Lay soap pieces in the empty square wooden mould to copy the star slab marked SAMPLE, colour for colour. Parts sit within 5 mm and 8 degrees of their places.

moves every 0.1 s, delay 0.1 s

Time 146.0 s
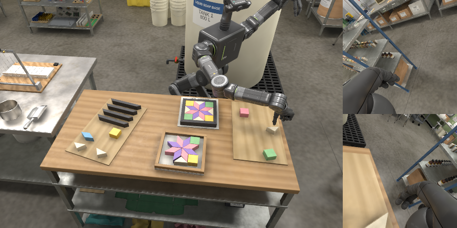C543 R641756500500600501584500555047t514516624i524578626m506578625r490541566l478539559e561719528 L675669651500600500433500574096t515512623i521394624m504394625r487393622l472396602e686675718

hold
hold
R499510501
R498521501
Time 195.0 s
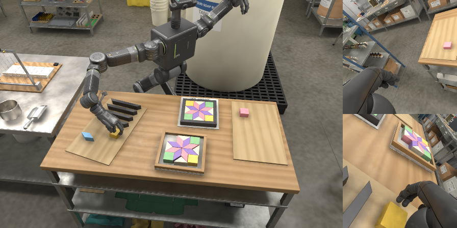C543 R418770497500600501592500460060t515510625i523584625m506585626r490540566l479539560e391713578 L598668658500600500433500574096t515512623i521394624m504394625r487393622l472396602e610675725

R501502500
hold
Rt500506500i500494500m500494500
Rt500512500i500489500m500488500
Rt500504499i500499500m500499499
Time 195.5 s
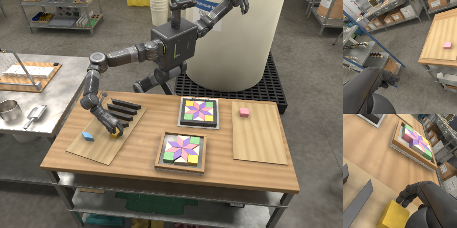C543 R418771497500600501592500460053t515513625i523581625m506581626r490540566l479539560e391713578 L598668658500600500433500574096t515512623i521394624m504394625r487393622l472396602e610675725

Rt500508499i500497500m500497499r500500499l500500498
Rt501512498i500496499m500496498r500500497l501500497
Ri500494499m500494499
Rt501511498i500494499m500494499r500500497l501501497
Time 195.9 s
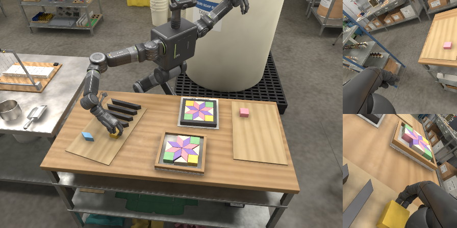C543 R418771497500600501592500460045t515518624i524578625m506578625r490540564l479539558e391713578 L598668658500600500433500574096t515512623i521394624m504394625r487393622l472396602e610675725

Rm500494499r500500497
Rl500500498
Rr500500497l500500498
hold
R502497500r499501497l500501498
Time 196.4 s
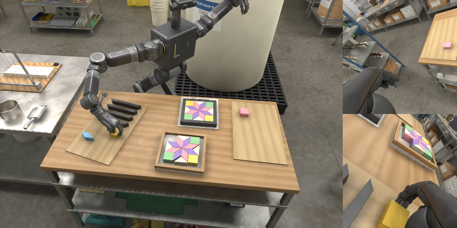C543 R418771497500600501592500460045t515518624i524578625m506578625r491540560l479540554e391713578 L598668658500600500433500574096t515512623i521394624m504394625r487393622l472396602e610675725

R502487500
R503475500
R512463498500503500500r500501499l500501499
R524459496500507500500
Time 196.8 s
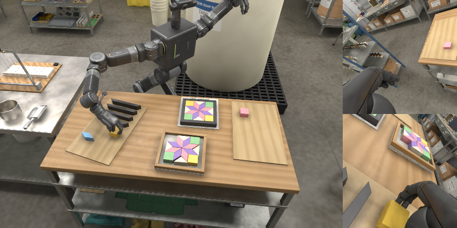C543 R418767497500600501592500460045t515518624i524578625m506578625r490541557l479541552e391712579 L598668658500600500433500574096t515512623i521394624m504394625r487393622l472396602e610675725

R536467495500513500500
R541482494500518500500r500501499l500500499
R543493494500521500500
R542497493500522500500e501495499
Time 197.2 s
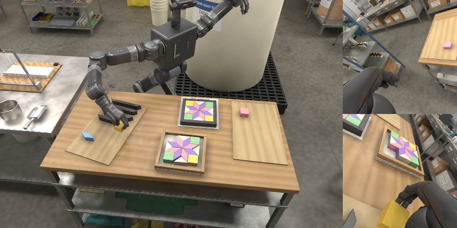C543 R429756495500600501585500447045t515518624i524578625m507578625r490542556l478542551e391710579 L598668658500600500433500574096t515512623i521394624m504394625r487393622l472396602e610675725

R542498493500522500500e503498494
R542499493500522500500e505496491
R543499493499522500500e507497487
R543500494500522500500
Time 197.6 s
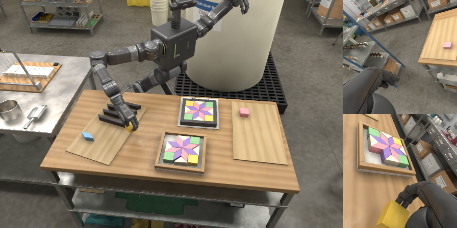C543 R446755492500600501564501423044t515518624i524578625m507578625r490542556l478542551e393708576 L598668658500600500433500574096t515512623i521394624m504394625r487393622l472396602e610675725

R543498494500522499500
R542499494500523500500
R542499493500523500500
R542499493500522500500
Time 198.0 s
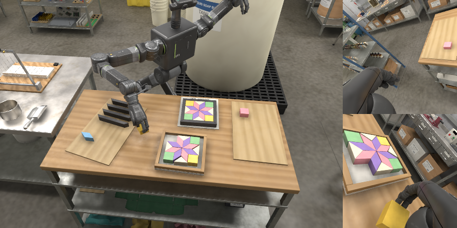C543 R460755490500600501543501410044t515518624i524578625m507578625r490542556l478542551e397709569 L598668658500600500433500574096t515512623i521394624m504394625r487393622l472396602e609675725

R542499493500522500500
R542499494500522500500
R542499494500522500500
R542500494500522500500
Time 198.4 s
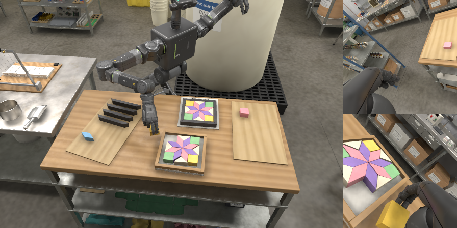C543 R475755487500600501515501401044t515518624i524578625m507578625r490542556l478542551e407714556 L598668658500600500433500574096t515512623i521394624m504394625r487393622l472396602e609675725

R543502493500520500500
R541504494499517500500
R531508495499511500500
R519511498
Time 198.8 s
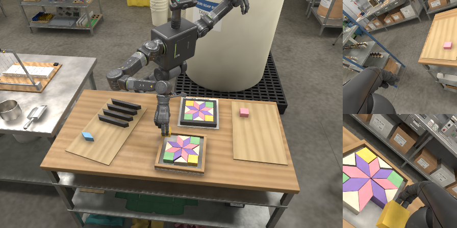C543 R491756485501600501489501401044t515518624i524578625m507578625r490542556l478542551e423720544 L598668658500600500433500574096t515512623i521394624m504394625r487393622l472396602e609675725

R508508499500501501500
hold
hold
R500499501
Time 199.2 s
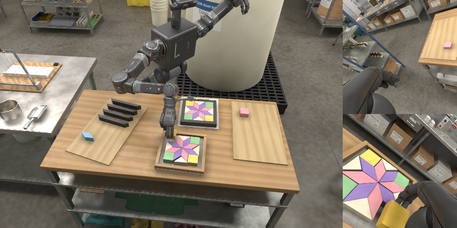C543 R496759484500600500484500401044t515518624i524578625m507578625r490542556l478542551e428722541 L598668658500600500433500574096t515512623i521394624m504394625r487393622l472396602e609675725

hold
R500502501
R500508501
R500512501500500501500
R501512500
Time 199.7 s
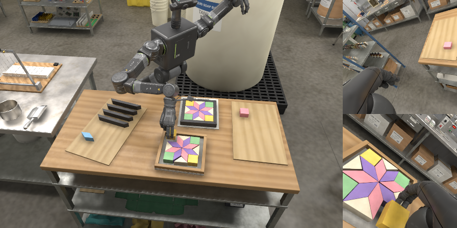C543 R496761484500600500485500401044t515518624i524578625m507578625r490542556l478542551e428722542 L598668658500600500433500574096t515512623i521394624m504394625r487393622l472396602e609675725

R502508498
R503505496
R504502496
R504501496
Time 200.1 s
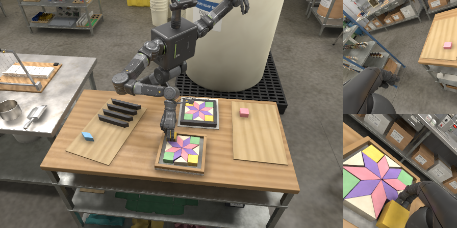C543 R497764483499600500485500401044t515518624i524578625m507578625r490542556l478542551e429723541 L598668658500600500433500574096t515512623i521394624m504394625r487393622l472396602e609675725

R503501498t500505500i499497500m500497500
R501500499t499500500i500499500m500499500
Rt500499500i500501500m500501500
Rt500499500i500502500m500502500
